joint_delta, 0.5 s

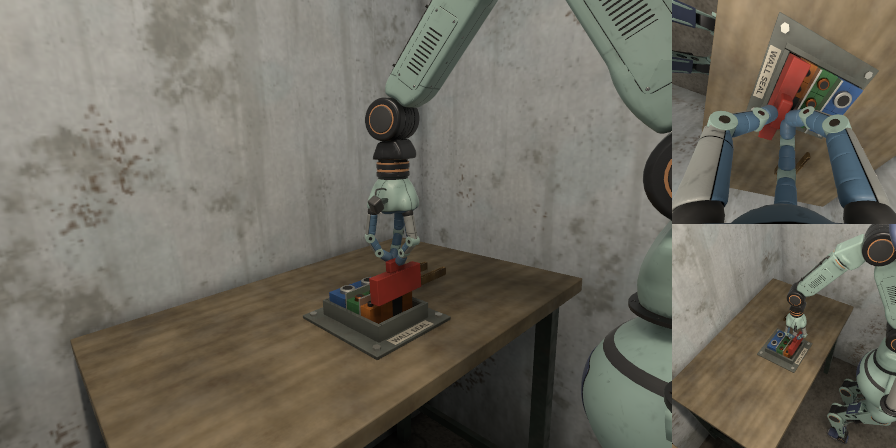R joints -13 15 119 0 38 17, 386 97 149, 0 3 -100, 100 -8 0, 6, tips 0 -17 145, 7 6 142, -2 7 145. Torso joints 275. Base. Camera -130 624 397, 77 -59 -24, -62 -78 -6

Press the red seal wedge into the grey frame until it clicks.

R505515541504411491539t500537472i465478461m536472451 B500500500
